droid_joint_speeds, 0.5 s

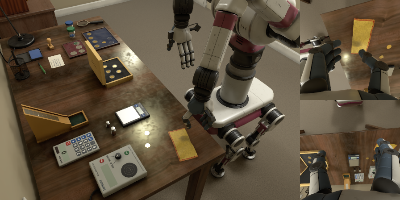R joints 155 4 44 109 -34 -51 -29, 460 -21 248, 0 0 -100, 0 100 0, 126, tips 0 -75 145, 23 74 147, 0 74 147, -23 74 147. L joints 143 -13 -14 105 36 -34 133, 548 259 117, 1 1 -100, 96 -28 1, 45, tips 0 32 145, 23 -31 147, 0 -31 147, -23 -31 147. Torso joints 162. Camera 1033 740 889, -35 -63 -70, -87 49 0

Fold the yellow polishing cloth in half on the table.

[0.00, 0.00, 0.00, 0.00, 0.00, 0.00, 0.00, 0.00, 0.000, 0.000, 0.000, 0.000, 0.000, 0.000, 0.000, 0.000, 0.000, 0.000, 0.000, 0.000, 0.07, -0.02, -0.02, 0.01, -0.02, -0.06, 0.01, 0.64, 0.000, 0.000, 0.000, 0.000, 0.000, 0.000, 0.000, 0.000, 0.000, 0.000, 0.000, 0.000, 0.000]
